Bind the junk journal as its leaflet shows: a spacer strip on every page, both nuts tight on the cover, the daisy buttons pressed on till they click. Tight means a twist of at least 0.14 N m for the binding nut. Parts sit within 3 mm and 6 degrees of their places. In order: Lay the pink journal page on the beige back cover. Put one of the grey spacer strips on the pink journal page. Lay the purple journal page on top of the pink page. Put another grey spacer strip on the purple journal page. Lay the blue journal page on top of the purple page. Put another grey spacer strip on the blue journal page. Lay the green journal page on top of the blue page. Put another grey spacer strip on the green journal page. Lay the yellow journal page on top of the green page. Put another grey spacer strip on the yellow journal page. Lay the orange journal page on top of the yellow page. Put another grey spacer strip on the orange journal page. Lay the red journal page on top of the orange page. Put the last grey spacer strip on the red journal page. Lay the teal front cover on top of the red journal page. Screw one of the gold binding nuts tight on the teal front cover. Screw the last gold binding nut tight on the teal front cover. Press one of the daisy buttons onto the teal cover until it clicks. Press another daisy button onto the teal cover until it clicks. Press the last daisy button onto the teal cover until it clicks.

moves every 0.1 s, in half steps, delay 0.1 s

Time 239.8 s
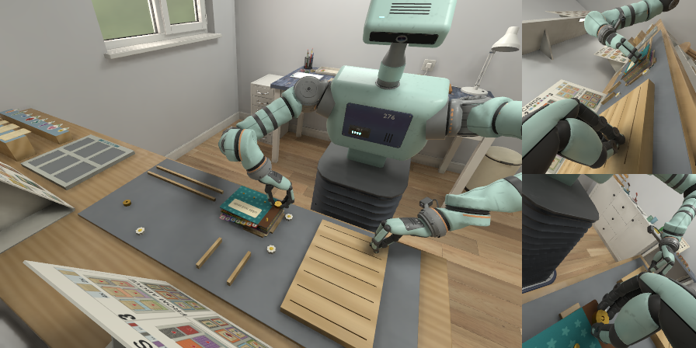C536 R516616380499600500596501472013t512526604i520551605m505552604e482604447 L573620347459591495591541508000t512460601i521459605m503460604e671547350

R501500498500612500500i498491497e519546539
R501500498500612500500
R500500500498596499500 Lm500499501
R500500500496556499500
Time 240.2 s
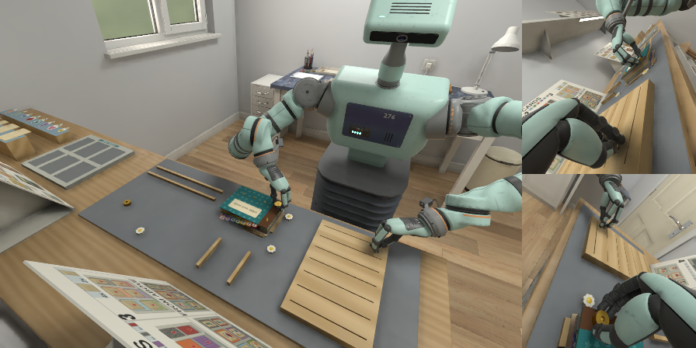C536 R516616380499600501544501410013t511525604i520551605m506552604e486614455 L573620347459591495591541508000t512460601i521459605m503460604e671547350

Rt504513496i499493498m499495498
hold
hold
Rt504509498i499496499m500497499
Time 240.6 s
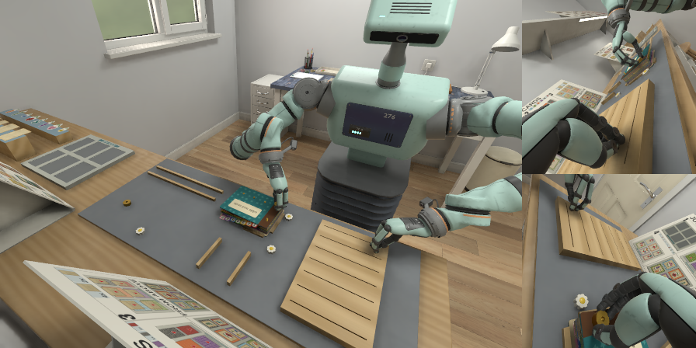C536 R516616380500600500520500402014t511525604i521551605m505552605e487616456 L573620347459591495591541508000t512460600i521459605m503460604e671547350

Rt501502500i499499500m500499500 Lt497505501
Rt500499500i500501500m500501500
Rt500498500i500502500m500502500
R500500500t500498500i500502500m500502500
Rt500497500i500503500m500503500
Rt499495500i500504500m500504500
Rt499495500
Rt499495500
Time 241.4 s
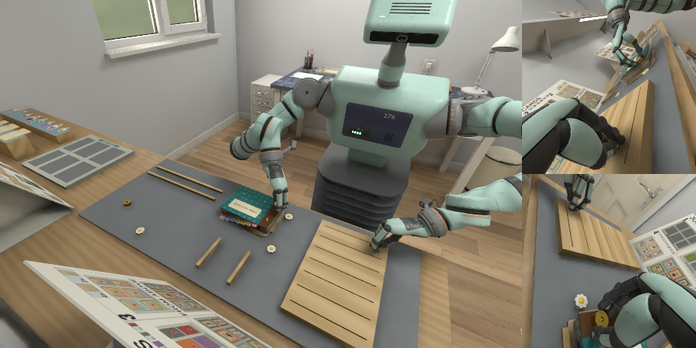C536 R516616379500600499520499402020t511522604i521555605m505555605e487616456 L573620347459591495591541508000t512461600i521459605m503460604e671547350

hold
Rt499496500
R499496502
R499492502
R499490502t500500501i500501500
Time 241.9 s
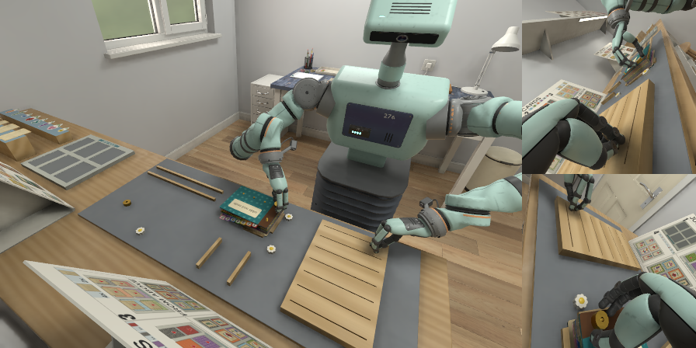C536 R516616379500600499520499402026t510518604i521557605m505557605e487616456 L573620347459591495591541508000t512461600i521459605m503460604e671547350

R500490500502486501500t502502501i500502500m500501500
R500492500502446501500
R500496500501408498500
R499498502501392498500i499501500
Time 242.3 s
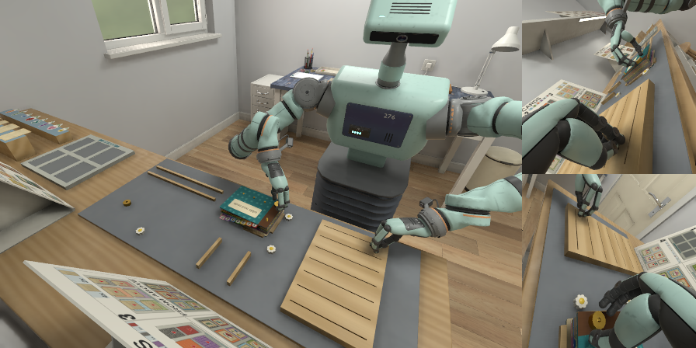C536 R516614379499600500538501407027t511519604i521558605m505558605e485614455 L573620347459591495591541508000t512461600i521459605m503460604e671547350

R499498502500390500500t501500500m500501500 Li500500499
R500496500500392500500
R500496500501392498500e485432445
R500496500499392497500
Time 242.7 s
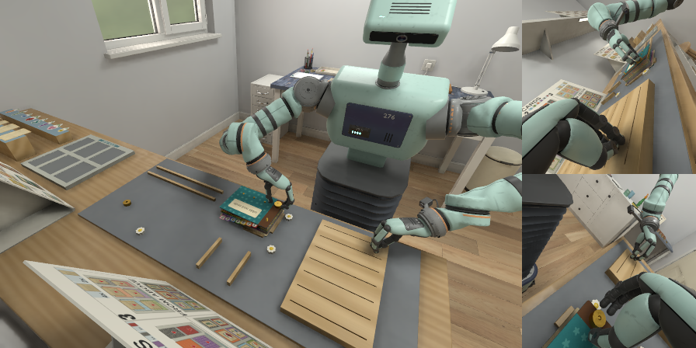C536 R516614379499600501594501465027t512519605i520559605m505559605e480602448 L573620347459591495591541508000t512461600i521460604m503460604e671547350

R502496501498392499500
R502496501499392502500
R502496501500392500500
R502496501500392500500
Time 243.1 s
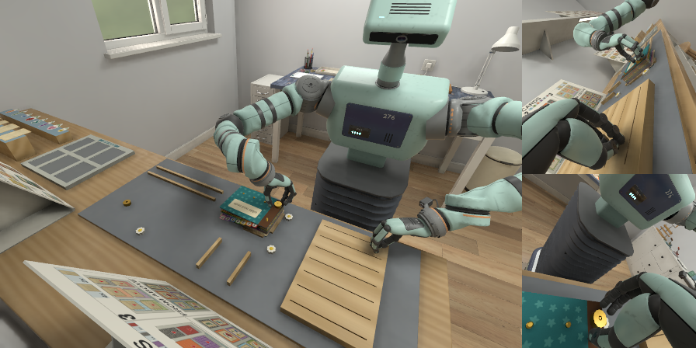C536 R516614379500600500589500545027t513519605i520559605m505559605e479584435 L573620347459591495591541508000t512461600i521460604m503460604e671547350

R501498503498392499500
R499498502498392499500
R499498502499390502500
R502498501499390502500e539432465
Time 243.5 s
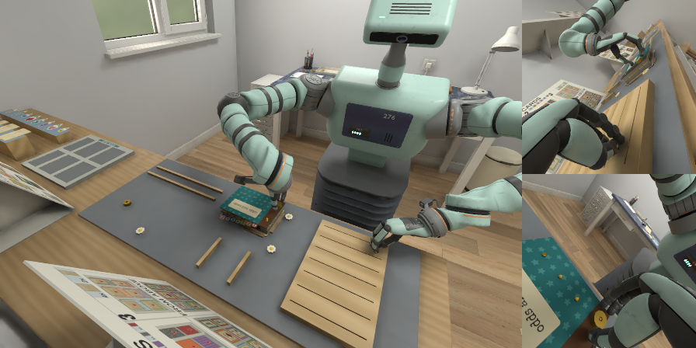C536 R516614379501600500528500596027t513519605i520559605m505559605e485564422 L573620347459591495591541508000t512461600i521460604m503460604e671547350

R502498501500392500500
R501498503500390500500
R499498502500390500500
R501498503500392500500e503464510
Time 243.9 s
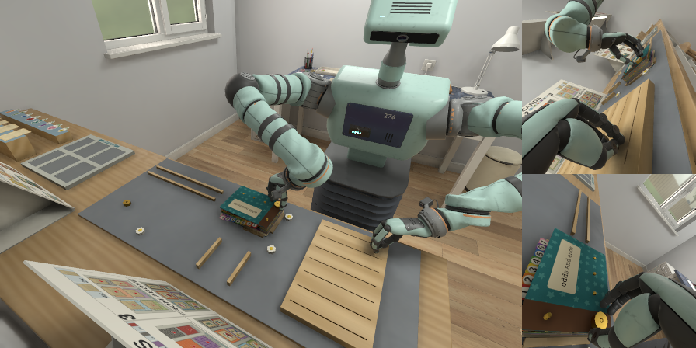C536 R516614379500600500447500585027t513519605i520559605m505559605e492549418 L573620347459591495591541508000t512461600i521460604m503460604e671547350

R501498503498392499500 Li499501500
R499498502498392499500
R500496500500394500500
R502496501500394500500
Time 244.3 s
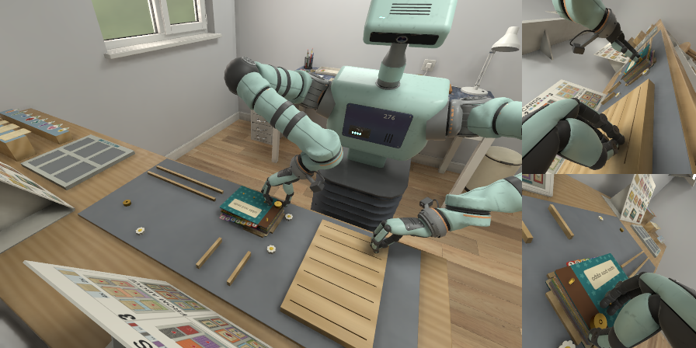C536 R515614379500600500402500518027t513519605i520559605m505559605e490541422 L573620347459591495591541508000t512461600i521460604m503460604e671547350

R501498503500392500500e453500568
R499498502499392497500
R499498502499394497500
R499498502499394497500
